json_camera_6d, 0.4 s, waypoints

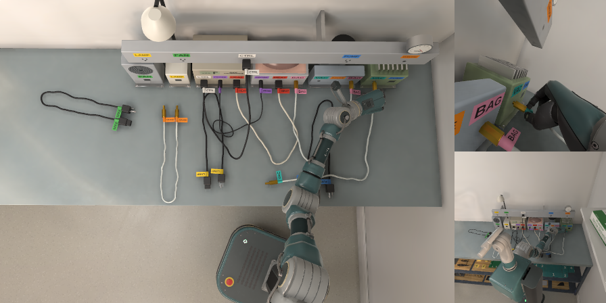R 542 -217 1281, 45 -34 82, 82 -20 -53, 0, tips 12 38 124, 16 57 125, 6 44 67, -10 40 59, -21 39 54. Base. Camera 2125, 0 -13 -99
{"arm": {"position": [0.542, -0.217, 1.281], "rotation": [-0.348, -0.919, -0.184, 0.820, -0.203, -0.535], "gripper": 0.000, "thumb": [0.012, 0.038, 0.124], "index": [0.016, 0.057, 0.125], "middle": [0.006, 0.044, 0.067], "ring": [-0.010, 0.040, 0.059], "little": [-0.021, 0.039, 0.054]}, "base": [0.000, 0.000, 0.000]}

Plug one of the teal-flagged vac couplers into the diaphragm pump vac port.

{"arm": {"position": [0.536, -0.231, 1.284], "rotation": [-0.352, -0.916, -0.191, 0.825, -0.207, -0.526], "gripper": 0.000, "thumb": [0.018, 0.067, 0.110], "index": [0.022, 0.027, 0.110], "middle": [0.006, 0.044, 0.064], "ring": [-0.010, 0.041, 0.058], "little": [-0.021, 0.041, 0.052]}, "base": [0.000, 0.000, 0.000]}
